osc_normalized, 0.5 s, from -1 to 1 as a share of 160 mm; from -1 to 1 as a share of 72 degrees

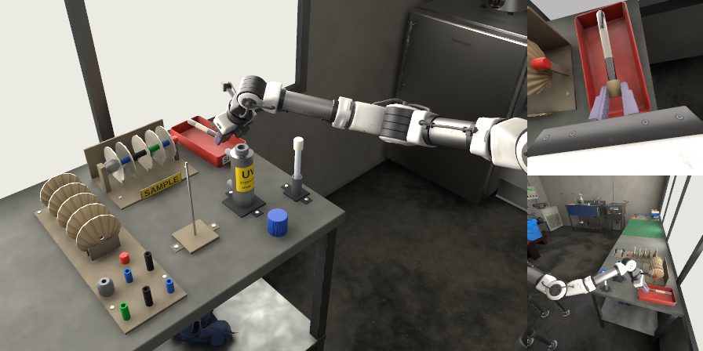R 1010 -7 838, 55 -10 -83, -19 -98 -1, 21. Base. Camera 258 874 1572, 46 -66 -60, -82 -57 -1

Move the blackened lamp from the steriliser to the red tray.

[0.043, -0.001, -0.201, 0.001, 0.001, 0.006, 0.98, 0.000, 0.000, 0.000]
